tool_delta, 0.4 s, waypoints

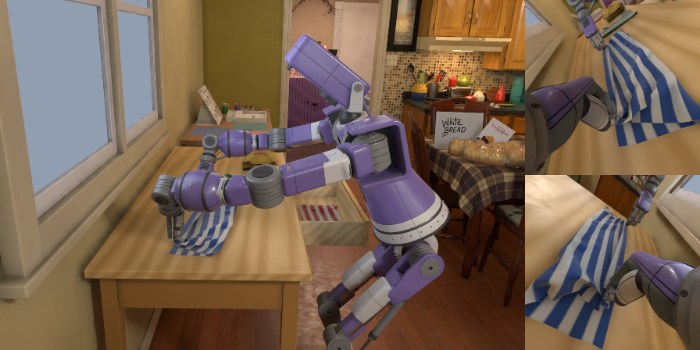R -211 623 1659, 0 100 0, -19 0 -98, 0, tips 17 42 123, 20 57 125, 4 56 124, -13 52 122. L -254 611 1261, 0 100 0, 6 0 -100, 0, tips 16 -43 122, 21 -59 125, 4 -58 124, -13 -55 122. Base. Camera 1450, 1 30 95, 100 -2 0

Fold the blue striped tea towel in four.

R499500501500500500500t500511496i500491497m500497498r500500500 L495499511499500501500t501491496i500508497m500502499r500500500 B500500500
